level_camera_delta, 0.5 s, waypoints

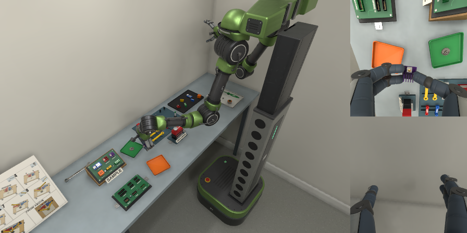R 242 614 1716, -58 21 79, -12 -98 17, 126, tips 0 -75 146, 12 74 147, -12 74 147. L -181 960 846, 2 100 -1, -67 2 74, 14, tips 0 15 126, 12 -16 129, -12 -16 129. Base. Camera 1077, -1 65 76, 100 1 0

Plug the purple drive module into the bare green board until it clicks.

R499500499500500500500i500500500m500500500 L452563345499487501486t500479484i500518489m500518489 B500500500
